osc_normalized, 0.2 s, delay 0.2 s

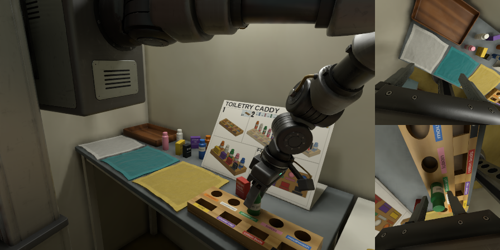R 247 -427 875, 9 33 -94, -96 27 0, 48. L 513 273 1113, 0 0 -100, 0 -100 0, 110. Camera -291 -528 1219, 84 47 -27, 49 -87 -1

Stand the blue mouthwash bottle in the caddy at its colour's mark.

[0.078, 0.098, 0.153, -0.033, 0.014, -0.030, 0.13, 0.000, 0.000, 0.000, 0.000, 0.000, 0.000, -1.00]
